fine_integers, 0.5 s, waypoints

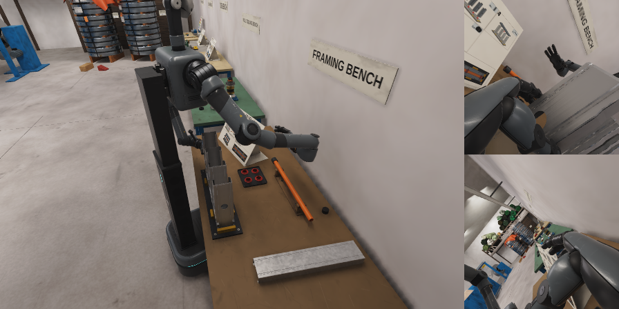R 426 -271 328, -65 76 -2, 76 65 1, 96, tips 17 -18 119, 30 111 121, 6 112 122, -19 112 118. L 141 -40 182, -27 -96 1, -96 27 -1, 83, tips 17 3 124, 28 -96 125, 6 -97 125, -17 -97 121. Base. Camera -285 -1155 984, 37 73 -57, 88 -47 -3
42594,-27062,32831,-6762,-14884,-6762,9600,1732,-1788,11942,2962,11100,12058,560,11190,12210,-1852,11221,11815,14074,-3984,18248,9959,-13253,10148,8260,1655,283,12390,2808,-9600,12475,560,-9654,12455,-1706,-9672,12101,0,0,0

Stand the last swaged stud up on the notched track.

42581,-27078,32831,-6761,-14883,-6763,9600,1742,-1806,11935,2934,11146,12082,560,11195,12204,-1804,11158,11796,14134,-4021,15715,9955,-13247,10152,6784,2093,-4408,11985,2606,-6776,12474,560,-8139,12366,-1807,-8981,12213,-1,2,1
